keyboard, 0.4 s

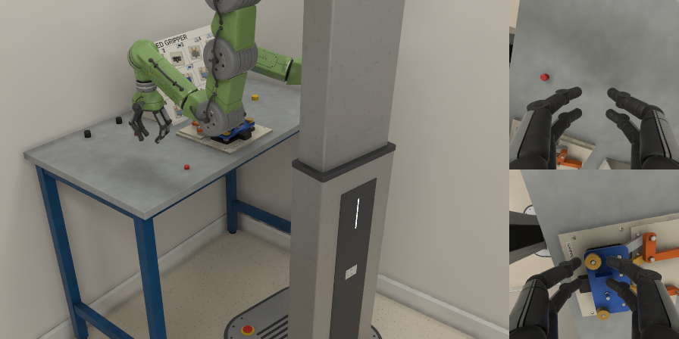R -91 704 1605, -1 100 0, -69 -1 73, 36, tips 18 -26 147, 18 26 147, -18 26 147, -18 -26 147. L -319 685 1477, 0 100 1, -97 0 25, 36, tips 18 26 146, 18 -26 147, -18 -27 147, -18 27 147. Base. Camera 776, 0 48 88, 100 1 0

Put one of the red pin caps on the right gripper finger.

R> d63 r3 w80 q17 x1
